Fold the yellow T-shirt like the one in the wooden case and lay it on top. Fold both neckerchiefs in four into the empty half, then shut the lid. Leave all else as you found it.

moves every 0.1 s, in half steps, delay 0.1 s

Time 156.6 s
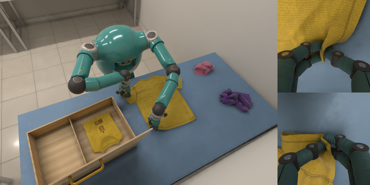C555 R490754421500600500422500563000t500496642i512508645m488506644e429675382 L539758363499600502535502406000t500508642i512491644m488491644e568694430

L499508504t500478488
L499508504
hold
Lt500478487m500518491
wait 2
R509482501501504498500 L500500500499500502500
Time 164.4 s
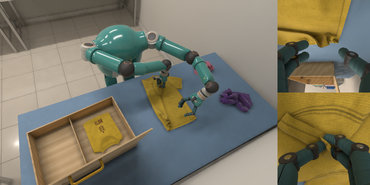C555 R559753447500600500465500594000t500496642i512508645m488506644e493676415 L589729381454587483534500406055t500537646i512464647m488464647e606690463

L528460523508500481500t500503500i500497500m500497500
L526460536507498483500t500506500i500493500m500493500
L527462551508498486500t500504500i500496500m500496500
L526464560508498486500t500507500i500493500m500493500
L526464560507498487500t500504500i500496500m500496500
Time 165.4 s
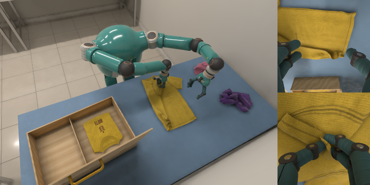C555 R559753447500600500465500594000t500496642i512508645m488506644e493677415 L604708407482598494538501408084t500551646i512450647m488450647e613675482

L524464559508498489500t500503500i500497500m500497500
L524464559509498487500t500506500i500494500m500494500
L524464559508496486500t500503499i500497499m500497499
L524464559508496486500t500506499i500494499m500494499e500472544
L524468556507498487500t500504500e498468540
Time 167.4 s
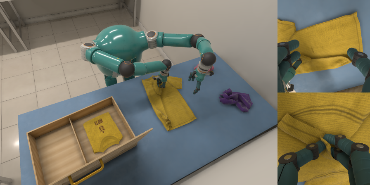C555 R559753447500600500465500594000t500496642i512508645m488506644e493677415 L598705408500600503498503400085t500552646i512449647m488450647e609670476

L470520456500526500500t500498500i500501500m500501500
L470520456500526500500t500494500i500504500m500504500
L469520458500526500500t500503499i500497499m500497499
L470520459498526499500
L470520459498526499500i500499500m500499500
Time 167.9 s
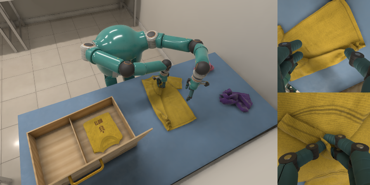C555 R559753447500600500465500594000t500496642i512508645m488506644e493677415 L590710396501600503473503404075t500547646i512454647m488454647e604672464

L472522463498528499500t500500499
L476522465497528498500t500499500i500501500
L474524467497528498500t500495500i500504500m500504500
L474524467497528498500t500497500i500503500m500503500
L476524468495528497500t500494500i500505500m500505500
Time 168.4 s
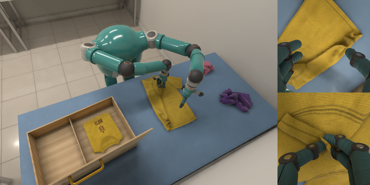C555 R559753447500600500465500594000t500496642i512508645m488506644e493677415 L583717387503600501449502414073t500546645i512455647m488455647e599675456

L476524468495528497500t500499500i500502500m500502500
L476524468497528498500t500496500i500503500m500503500
L474524467497526498500t500499500i500501500m500501500
L476524468497526498500t500500501
L476524468497528498500t500499500
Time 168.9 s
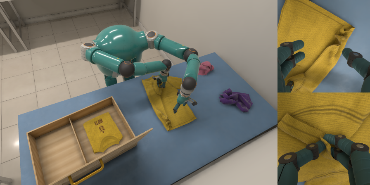C555 R559753447500600500465500594000t500496642i512508645m488506644e493677415 L576723378505600497429501430066t500542645i512458647m488458647e594679449

L476524468495528497500t500495500i500503500m500503500
L476524468494528498500t500498500
L476524468497528498500t500495500i500505500m500505500
L476524468497528498500t500499500i500502500m500502500
L476524468497528498500t500500499
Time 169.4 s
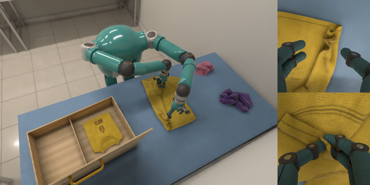C555 R559753447500600500465500594000t500496642i512508645m488506644e493677415 L569730369505600492412501452059t500538646i512462647m488462647e588682443

L479524470495526497500t500501500
L487516481497516498500t500501500
hold
hold
hold
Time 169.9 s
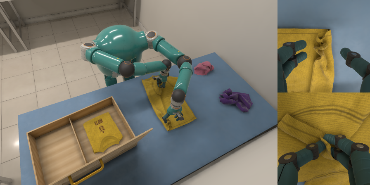C555 R559753447500600500465500594000t500496642i512508645m488506644e493677415 L566734364505599489406501466059t500539645i512462647m488462647e585684441

hold
hold
Le500486503
Le499474502
hold
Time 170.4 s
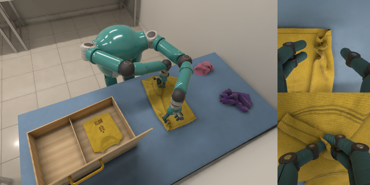C555 R559753447500600500465500594000t500496642i512508645m488506644e493676415 L566734364505599489406501465059t500539645i512462647m488462647e585681441

L501504498t500498500i500502500m500502500e499488502
L504516498t500493499i500506499m500506499e500496500
L507522497502500501500t500498500i500502500m500502500
L505526496t500490498i500508499m500508499
L502518497502500501500t500500501i500501500m500501500
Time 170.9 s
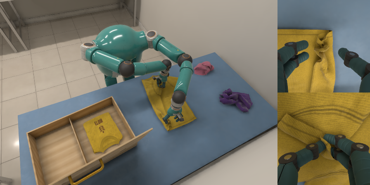C555 R559753447500600500465500594000t500496642i512508645m488506644e493677415 L567738363504599490406501465050t500534645i512466646m488466646e585681441

L503510500e499492502
Lt500504501e497480500
L500500500t500499500i500500501m500500501e497480500
L501510498t500499500e497492498
L505520496502500501500t500497500i500503500m500503500
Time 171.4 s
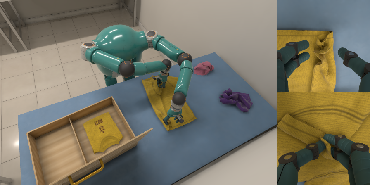C555 R559753447500600500465500594000t500496642i512508645m488506644e493677415 L567740363504599491406501465049t500533646i512467647m488467647e584678440

L507524497t500494499i500504499m500504499
L507524497502500501500t500498500i500502500m500502500e497506498
L502514497t500494499i500505499m500505499e492490497
Lt500501500i500500501m500501500e492484497
Lt500502500m500499500e492480497
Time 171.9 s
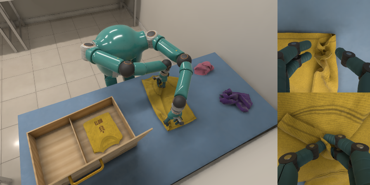C555 R559753447500600500465500594000t500496642i512508645m488506644e493676415 L568745362504600492406501465039t500528645i512472646m488472646e583678439

L503506500t500501500i500501500m500500501
L504514498i500502500
L504520498502500501500
Lm500501500e492492497
hold
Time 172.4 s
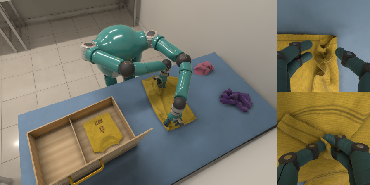C555 R559753447500600500465500594000t500496642i512508645m488506644e493677415 L569748362503600493406500465040t500529645i512472647m488472647e581677439

L500498500i500501500m500501500e492484497
L502510501e494488498
L500518500t500501501e497500498
L499526502t500499501e498508496
L500518500e496504495
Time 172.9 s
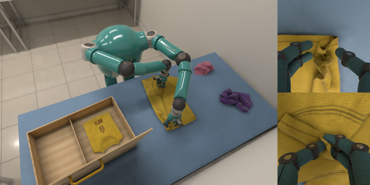C555 R559753447500600500465500594000t500496642i512508645m488506644e493676415 L569751362503600493406500465039t500529646i512473647m488473647e580675438

L500514500e493498495
Le491488496
hold
L500502500m500501500e492488497
L500514500
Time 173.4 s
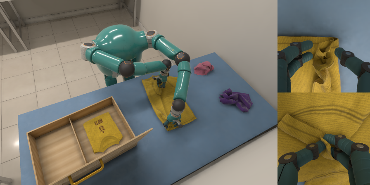C555 R559753447500600500465500594000t500496642i512508645m488506644e493676415 L569753362503600493406500465038t500528646i512473647m488473647e578673437

L498514499
L500510500
hold
hold
hold
L499490502503506500500t500499500i500501500m500501500
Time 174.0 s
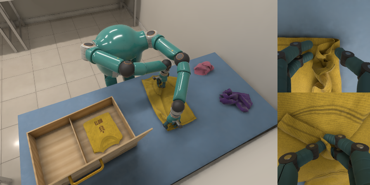C555 R559753447500600500465500594000t500496642i512508645m488506644e493676415 L569755362503600493406500465038t500528646i512473647m488473647e578674437

L498482503506512502500
L495478504506514502500t500495499i500503499m500504499
L495478504506512502500t500497500i500503500m500502500
L498478503508512503500t500495498i500503499m500503499
L498480503508516503500t500499500i500501500m500501500
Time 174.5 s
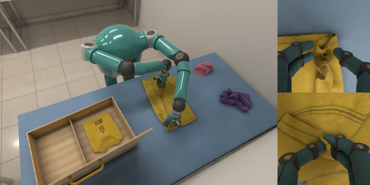C555 R559753447500600500465500594000t500496642i512508645m488506644e493676415 L568750363501600497403500475031t500525646i512476646m488476647e576673436

L498486503504524501500i500501500
L495492504500530500500i500499500
L495498504500534500500t500497500i500502500m500502500
L498498503500536500500t500499500m500501500
L498498503500536500500t500497499m500503500
